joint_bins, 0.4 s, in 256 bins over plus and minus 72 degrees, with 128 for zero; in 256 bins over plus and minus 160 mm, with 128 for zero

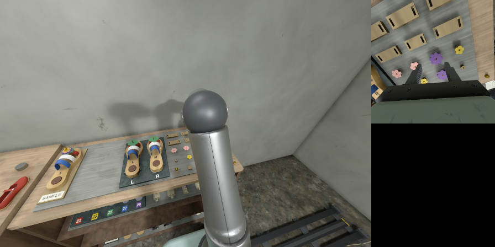R joints -16 26 -31 101 15 57 -4, 537 -72 88, 0 0 -100, -29 -96 0, 58. Torso joints 464. Base. Camera 17 129 624, 77 -19 -60, -24 -97 0

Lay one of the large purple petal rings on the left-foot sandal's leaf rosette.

131 131 129 131 131 123 125 135 128 128 128 128
